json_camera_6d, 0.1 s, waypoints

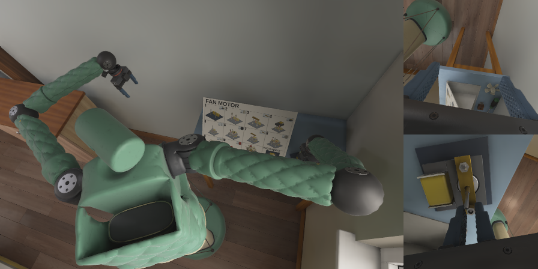R 561 142 1204, 15 47 87, 26 83 -50, 14. L -398 -259 1258, 34 51 79, 35 -85 39, 90. Base. Camera 1296, -15 -47 -87
{"right": {"position": [0.561, 0.142, 1.204], "rotation": [0.955, -0.297, -0.003, 0.256, 0.829, -0.496], "gripper": 0.014}, "left": {"position": [-0.398, -0.259, 1.258], "rotation": [-0.873, -0.145, 0.466, 0.352, -0.849, 0.395], "gripper": 0.090}, "base": [0.000, 0.000, 0.000]}

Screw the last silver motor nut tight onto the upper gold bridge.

{"right": {"position": [0.561, 0.142, 1.204], "rotation": [0.943, -0.331, 0.017, 0.295, 0.816, -0.496], "gripper": 0.014}, "left": {"position": [-0.398, -0.259, 1.258], "rotation": [-0.876, -0.139, 0.462, 0.345, -0.850, 0.398], "gripper": 0.090}, "base": [0.000, 0.000, -0.001]}
